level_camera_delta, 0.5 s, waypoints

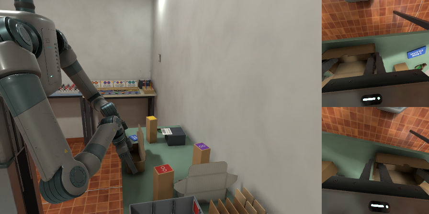R -114 590 819, 37 93 9, -25 0 97, 26. L -157 580 994, 40 91 11, -26 0 97, 7. Base. Camera 619, 1 31 95, 100 -3 0

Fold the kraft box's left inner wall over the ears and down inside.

R500440510512494502500 L499510501501500498498 B500500500
